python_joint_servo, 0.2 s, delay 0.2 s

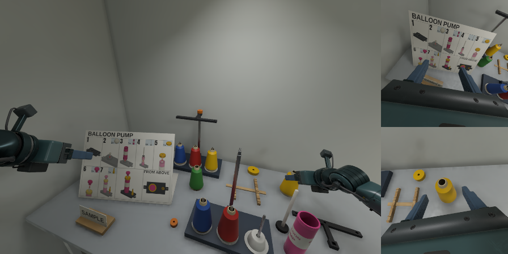R joints 11 65 -10 96 -132 51 26, 542 -500 116, 72 -12 -69, -17 -98 -1, 83. L joints 76 77 -59 124 -112 65 38, 503 294 311, 75 -16 -64, -21 -98 1, 74. Torso joints 397. Base. Head -5 24. Camera 121 -8 559, 91 -8 -41, -9 -100 0
right.servo_j([0.187, 1.138, -0.174, 1.683, -2.309, 0.887, 0.458])
right.gripper.move(0.083)
left.servo_j([1.324, 1.341, -1.034, 2.168, -1.960, 1.126, 0.669])
left.gripper.move(0.074)
torso.move(0.397)
base.move(0.000, 0.000, 0.000)
head.move(-0.090, 0.424)

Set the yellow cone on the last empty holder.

right.servo_j([0.325, 1.018, -0.271, 1.511, -2.345, 0.850, 0.356])
